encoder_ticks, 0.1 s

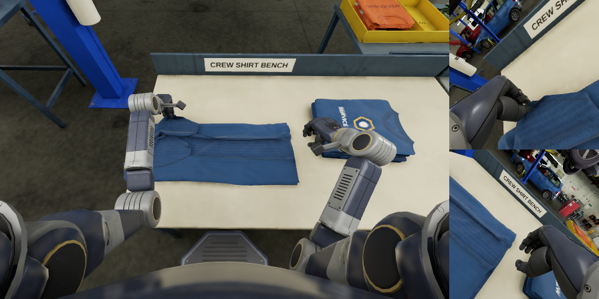R joints 22 5 6 111 28 -77 -35, 462 -293 123, 18 3 -98, 97 17 18, 22, tips 15 28 124, 21 65 126, 4 66 126, -13 66 121, -28 67 109. L joints 2 29 3 70 2 -58 -6, 628 226 55, 7 0 -100, -100 0 -7, 0, tips 15 -40 124, 21 -52 126, 2 -47 125, -13 -47 122, -28 -49 109. Torso joints 641. Base. Head 0 60. Camera 100 0 685, 50 0 -87, 0 -100 0
2295,2100,2121,3309,2361,1176,1649,22,15,28,124,21,65,126,4,66,126,-13,66,121,-28,67,109,2076,2373,2077,2849,2075,1389,1984,0,15,-40,124,21,-52,126,2,-47,125,-13,-47,122,-28,-49,109,641,0,0,2048,2047,2733

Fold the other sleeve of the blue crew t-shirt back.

2295,2100,2121,3308,2361,1177,1649,22,15,29,124,21,65,125,4,66,126,-13,66,121,-28,67,109,2077,2331,2080,2937,2086,1375,1981,0,20,-78,103,18,-27,114,6,-37,119,-13,-47,122,-28,-50,109,641,0,0,2048,2047,2732
